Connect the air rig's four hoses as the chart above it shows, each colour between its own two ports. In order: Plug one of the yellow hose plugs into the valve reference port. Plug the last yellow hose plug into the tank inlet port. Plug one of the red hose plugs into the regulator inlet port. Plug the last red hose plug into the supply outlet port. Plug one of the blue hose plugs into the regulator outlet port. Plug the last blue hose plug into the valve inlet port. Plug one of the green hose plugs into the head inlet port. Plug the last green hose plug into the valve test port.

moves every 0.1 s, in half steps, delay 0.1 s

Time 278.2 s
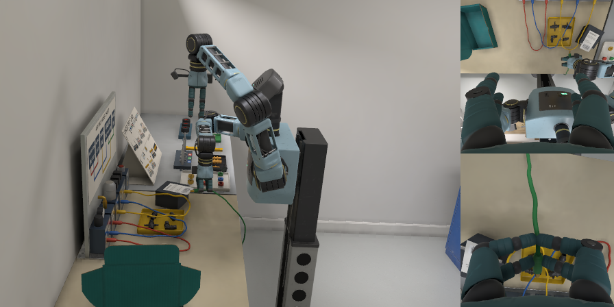C520 R486724732500600500517500401000t518493608i519505606m481512608r481489607e486670809 L478618679500600500497500600112t519566631i519434631m481434631r481566631e523602630

hold
hold
hold
hold
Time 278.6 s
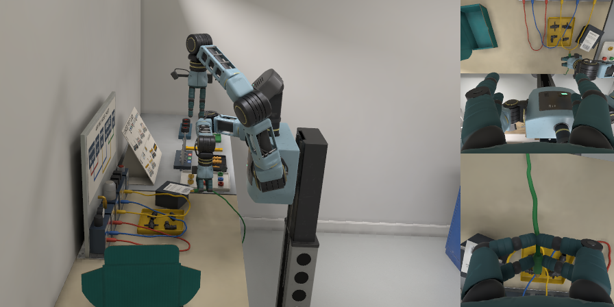C520 R486724732500600500517500401000t518493608i519505606m481512608r481489607e486670809 L478618679500600500497500600112t519566631i519434631m481434631r481566631e523602630

hold
hold
hold
hold
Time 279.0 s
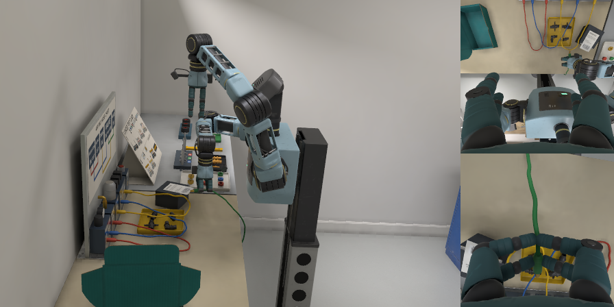C520 R486724732500600500517500401000t518493608i519505606m481512608r481489607e486670809 L478618679500600500497500600112t519566631i519434631m481434631r481566631e523602630

hold
hold
hold
hold
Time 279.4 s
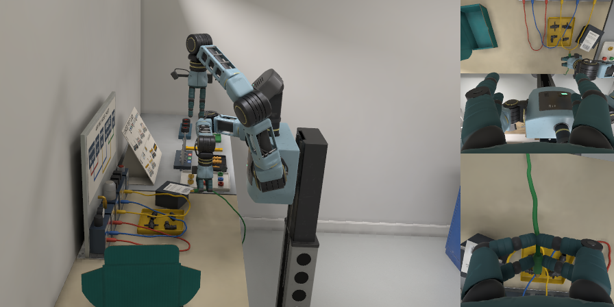C520 R486724732500600500517500401000t518493608i519505606m481512608r481489607e486670809 L478618679500600500497500600112t519566631i519434631m481434631r481566631e523602630

hold
hold
hold
hold
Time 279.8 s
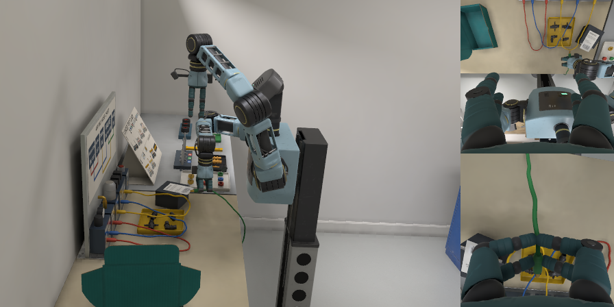C520 R486724732500600500517500401000t518493608i519505606m481512608r481489607e486670809 L478618679500600500497500600112t519566631i519434631m481434631r481566631e523602630

hold
hold
hold
hold
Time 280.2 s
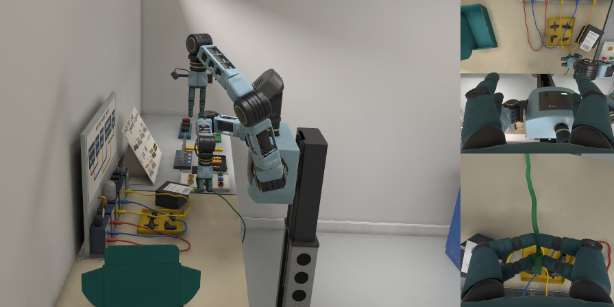C520 R486724732500600500517500401000t519493608i519505606m481512608r481489607e486670809 L478618679500600500497500600112t519566631i519434631m481434631r481566631e523602630

hold
hold
hold
hold
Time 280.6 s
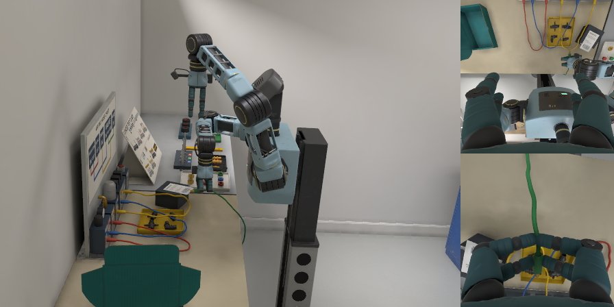C520 R486724732500600500517500401000t519493608i519505606m481512608r481489607e486670809 L478618679500600500497500600112t519566631i519434631m481434631r481566631e523602630

hold
hold
hold
hold
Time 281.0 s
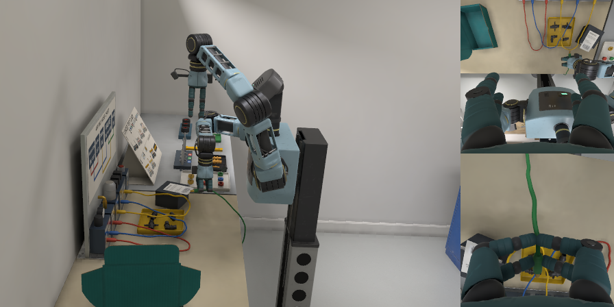C520 R486724732500600500517500401000t518493608i519505606m481512608r481489607e486670809 L478618679500600500497500600112t519566631i519434631m481434631r481566631e523602630

hold
hold
hold
hold
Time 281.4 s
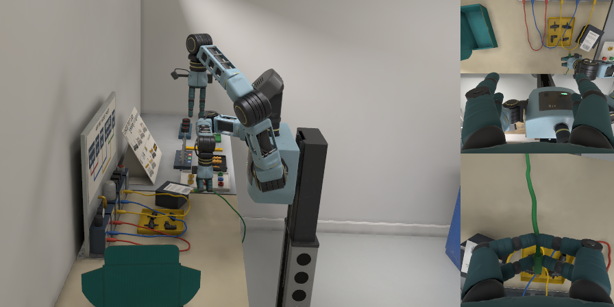C520 R486724732500600500517500401000t518493608i519505606m481512608r481489607e486670809 L478618679500600500497500600112t519566631i519434631m481434631r481566631e523602630

hold
hold
hold
hold
